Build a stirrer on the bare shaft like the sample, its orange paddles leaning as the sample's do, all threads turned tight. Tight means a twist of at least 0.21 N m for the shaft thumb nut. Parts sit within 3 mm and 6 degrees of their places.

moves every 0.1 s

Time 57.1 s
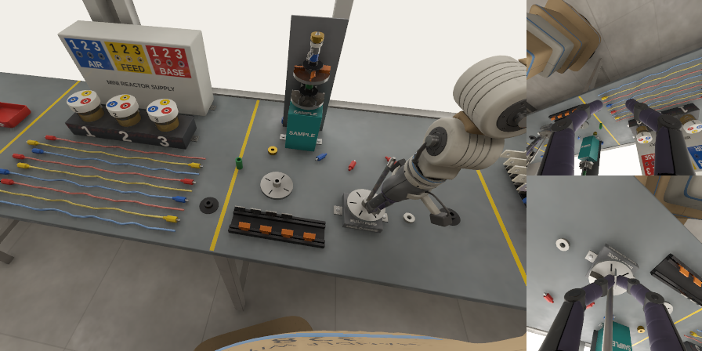C552 R560622320493598517407500463000t500494646i500509647e613532302 L403577287513597522414500552034t500525646i500475647e364509227 E486552

R506501500500498500500
R505502500
hold
R501500499
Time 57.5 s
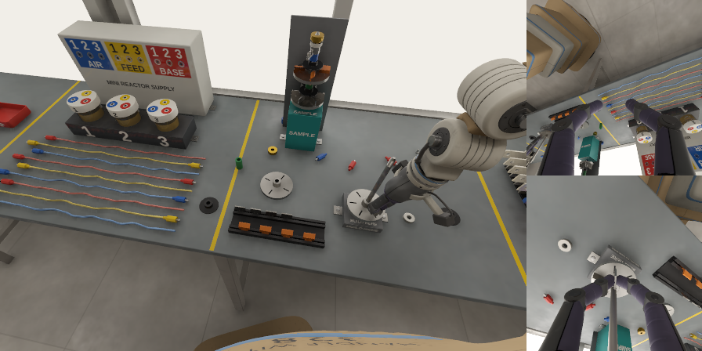C552 R562623320492598517408499462000t500494646i500509647e615532300 L403577287513597522414500552034t500525646i500475647e364509227 E486552

hold
R500499499
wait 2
R501502499
R501505499
R501508499
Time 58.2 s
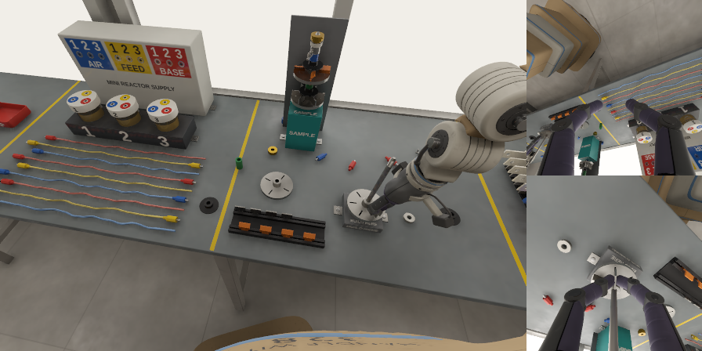C552 R562624320492598517408500462000t500494646i500509647e615533300 L403577287513597522414500552034t500525646i500475647e364509227 E486552

R501509499
R500506499
hold
hold
